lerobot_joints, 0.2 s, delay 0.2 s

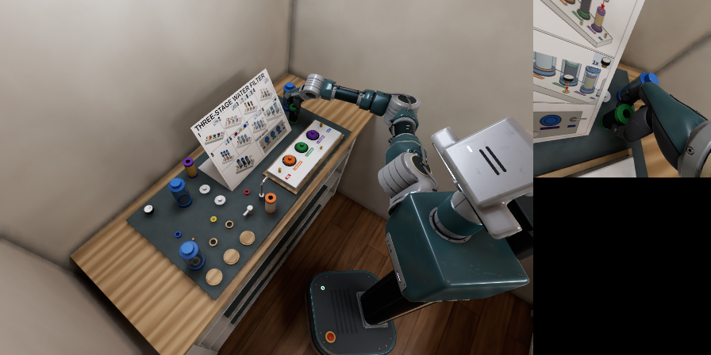R joints 115 117 -114 87 52 -61 50, 265 -741 95, 1 0 -100, 34 -94 1, 32, tips 15 23 124, 24 69 125, 6 70 125, -10 40 61, -21 39 55. Torso joints 671. Base. Camera 429 215 954, -2 -57 -82, -100 5 0
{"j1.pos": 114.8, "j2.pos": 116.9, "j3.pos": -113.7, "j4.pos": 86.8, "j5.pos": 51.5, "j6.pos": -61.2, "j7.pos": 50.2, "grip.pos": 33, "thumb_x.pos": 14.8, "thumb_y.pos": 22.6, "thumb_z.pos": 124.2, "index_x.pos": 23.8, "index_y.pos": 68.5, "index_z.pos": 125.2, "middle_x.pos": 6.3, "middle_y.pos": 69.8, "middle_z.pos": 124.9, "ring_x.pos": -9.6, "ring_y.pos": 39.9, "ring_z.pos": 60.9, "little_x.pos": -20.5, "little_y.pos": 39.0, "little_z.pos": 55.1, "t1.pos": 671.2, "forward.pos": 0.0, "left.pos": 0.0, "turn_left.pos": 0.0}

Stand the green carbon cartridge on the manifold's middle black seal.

{"j1.pos": 111.9, "j2.pos": 125.8, "j3.pos": -101.3, "j4.pos": 102.8, "j5.pos": 51.5, "j6.pos": -73.4, "j7.pos": 49.3, "grip.pos": 17, "thumb_x.pos": 17.8, "thumb_y.pos": 48.7, "thumb_z.pos": 116.5, "index_x.pos": 21.9, "index_y.pos": 54.8, "index_z.pos": 121.6, "middle_x.pos": 5.9, "middle_y.pos": 56.9, "middle_z.pos": 120.4, "ring_x.pos": -9.6, "ring_y.pos": 40.4, "ring_z.pos": 57.5, "little_x.pos": -20.8, "little_y.pos": 40.0, "little_z.pos": 52.3, "t1.pos": 670.7, "forward.pos": -0.1, "left.pos": -0.1, "turn_left.pos": 0.0}
